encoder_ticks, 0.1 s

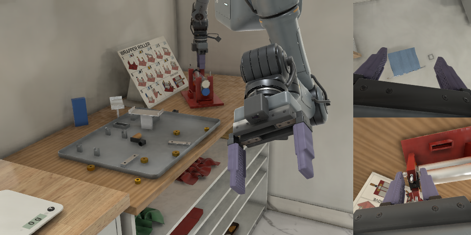R joints 41 99 -119 62 -14 34 73, 32 -818 996, 1 0 -100, -8 100 0, 32. L joints -20 0 66 134 0 -70 -10, 161 703 1208, 19 82 -54, -77 47 44, 94. Torso joints 626. Base. Camera 331 1212 1499, -8 -93 -35, -99 10 -4
2511,3178,694,2759,1888,2431,2874,32,1821,2046,2800,3573,2047,1251,1938,94,626,0,0,2048

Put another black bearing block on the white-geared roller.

2488,3231,775,2806,1816,2422,2820,32,1821,2047,2800,3573,2047,1251,1938,94,626,0,0,2048
